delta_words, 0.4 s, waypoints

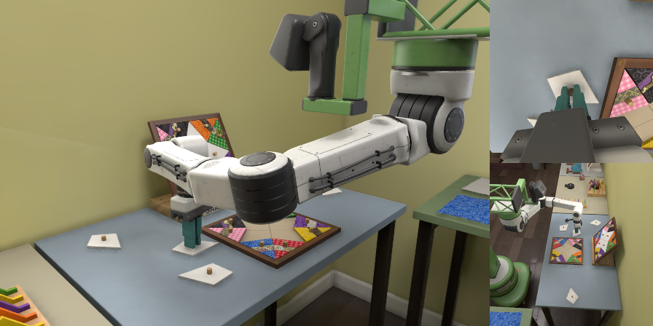R -127 427 850, 0 100 0, 53 0 85, 11. Base. Camera 1290, 0 26 97, 100 0 0

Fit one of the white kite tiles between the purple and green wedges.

R right 2 up 10 ccw 1 close 11 B500500500
